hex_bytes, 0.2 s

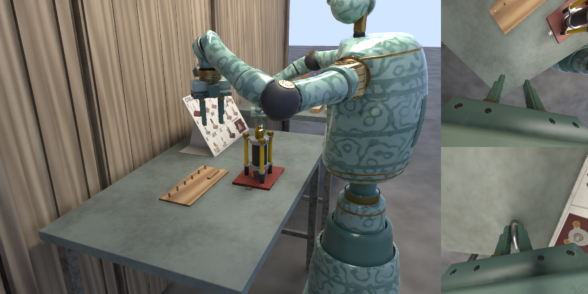R 189 622 1856, 0 100 0, -100 0 7, 15. L -35 322 1069, 0 100 0, 97 0 25, 39. Base. Camera 654, -1 36 93, 100 4 0

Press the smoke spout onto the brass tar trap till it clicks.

7FD8027CB800800800FF6800800800800800800A42800800800
